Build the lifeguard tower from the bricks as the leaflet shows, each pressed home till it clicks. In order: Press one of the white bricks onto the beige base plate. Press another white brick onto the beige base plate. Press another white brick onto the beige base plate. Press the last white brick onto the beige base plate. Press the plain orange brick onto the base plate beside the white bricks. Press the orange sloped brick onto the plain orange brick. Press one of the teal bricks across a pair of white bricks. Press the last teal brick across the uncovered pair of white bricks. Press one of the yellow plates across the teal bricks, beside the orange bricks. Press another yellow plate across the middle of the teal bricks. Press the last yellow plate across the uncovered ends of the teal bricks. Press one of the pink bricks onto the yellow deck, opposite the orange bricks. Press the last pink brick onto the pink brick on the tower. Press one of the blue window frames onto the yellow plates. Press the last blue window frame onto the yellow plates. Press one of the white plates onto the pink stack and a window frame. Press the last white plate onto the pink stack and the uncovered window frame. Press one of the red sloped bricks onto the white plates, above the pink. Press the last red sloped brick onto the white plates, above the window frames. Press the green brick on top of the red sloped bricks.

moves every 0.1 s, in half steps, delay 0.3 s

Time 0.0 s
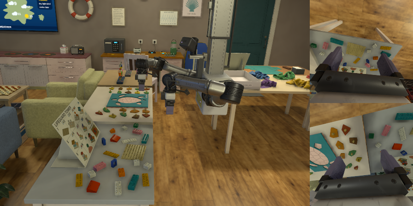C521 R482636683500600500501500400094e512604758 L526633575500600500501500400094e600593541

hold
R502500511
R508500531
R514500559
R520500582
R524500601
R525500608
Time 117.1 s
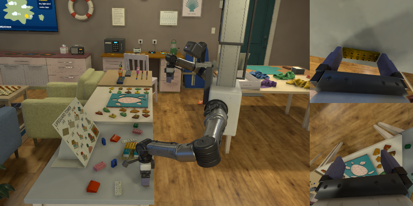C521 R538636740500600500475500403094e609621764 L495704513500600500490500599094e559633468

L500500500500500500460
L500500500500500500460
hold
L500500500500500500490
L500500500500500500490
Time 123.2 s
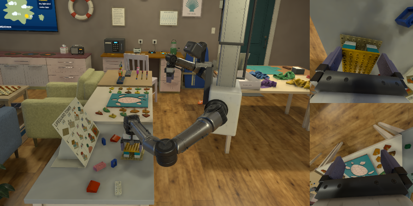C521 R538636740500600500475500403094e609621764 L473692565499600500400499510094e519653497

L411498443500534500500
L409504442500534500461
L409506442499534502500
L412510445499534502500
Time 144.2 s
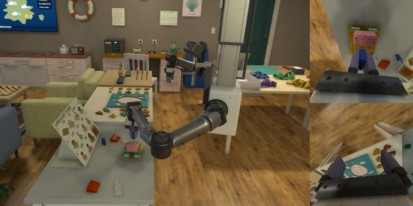C521 R537636740500600500475500403094e609621764 L478676574499600499402500517015e514647503

L500520500
L500512500
hold
hold
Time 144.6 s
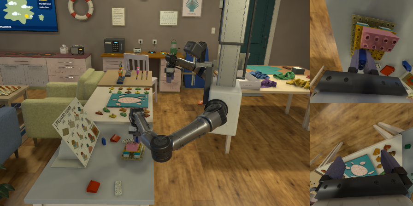C521 R538636740500600500475500403094e609621764 L481687577501600500400501510015e514652504

hold
hold
hold
L500502500500498500500
L498504499
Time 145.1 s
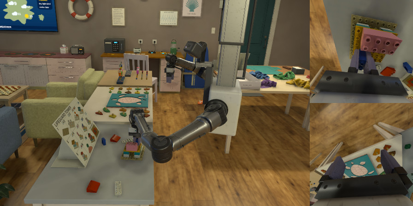C521 R538636740500600500475500403094e609621764 L481689577500600499400500510015e514653504

L498506499
L500504500
L500504500
L500506500
hold
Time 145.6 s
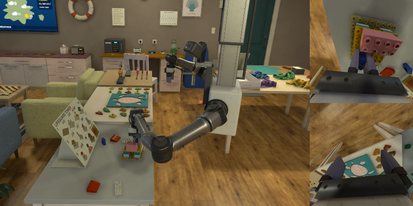C521 R538636740500600500475500403094e609621764 L481689577500600499400500509015e514653504

hold
L500508500
L500512500
L500512500
hold
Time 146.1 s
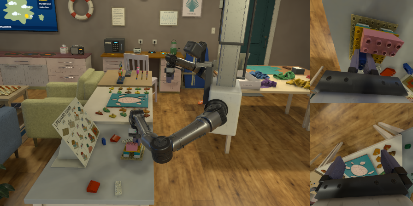C521 R538636740500600500475500403094e609621764 L481690577500600500400500509015e514654504

hold
L500504500500500500510
L500502500500500500511
L500500500
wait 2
L500496500
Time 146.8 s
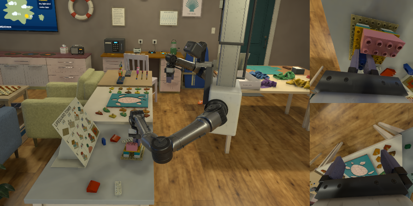C521 R538636740500600500475500403094e609621764 L481690577500600500400500509015e515654504

L500482500
L500464500500498500500
L495438502500494500500
L485424507500488500506
